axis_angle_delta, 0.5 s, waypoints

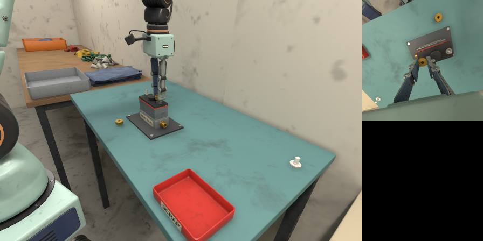R 485 22 990, 0 0 -100, 41 91 0, 25. Base. Camera -9 -376 1220, 75 46 -47, 54 -84 3

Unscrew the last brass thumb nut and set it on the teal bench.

position: 0.0 0.0 0.0; rotation: 0.00 0.00 1.00 63.3; gripper: 2.1
base: 0.0 0.0 0.0
